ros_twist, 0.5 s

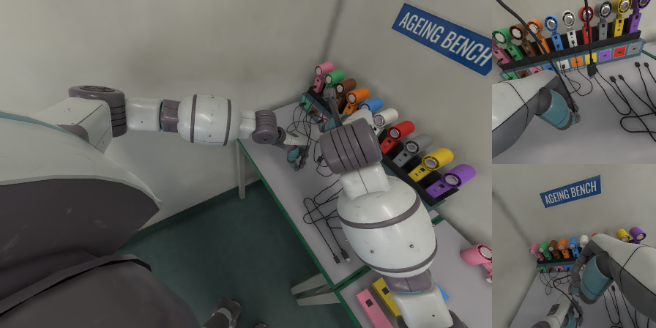R 606 76 307, 45 55 -71, 78 -63 0, 0, tips 24 47 133, 28 62 135, 9 56 79. L 608 120 60, -11 -31 -94, -94 35 0, 0, tips 21 -44 153, 25 -66 155, 9 -54 83. Base. Camera 107 40 743, 48 31 -82, 54 -84 0

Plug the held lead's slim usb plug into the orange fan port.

right_twist: {linear: {x: 0.004, y: -0.108, z: -0.097}, angular: {x: 0.01, y: 0.00, z: 0.17}}
right_gripper: {position: 0.000}
right_thumb: {thumb_x: 0.000, thumb_y: 0.000, thumb_z: 0.000}
right_index: {index_x: 0.000, index_y: 0.000, index_z: 0.000}
right_middle: {middle_x: 0.000, middle_y: 0.000, middle_z: 0.000}
left_twist: {linear: {x: 0.069, y: 0.015, z: 0.072}, angular: {x: 0.69, y: -0.40, z: -0.80}}
left_gripper: {position: 0.000}
left_thumb: {thumb_x: 0.000, thumb_y: 0.000, thumb_z: 0.000}
left_index: {index_x: 0.000, index_y: 0.000, index_z: 0.000}
left_middle: {middle_x: 0.000, middle_y: -0.002, middle_z: -0.008}
cmd_vel: {linear: {x: 0.000, y: 0.000}, angular: {z: 0.000}}
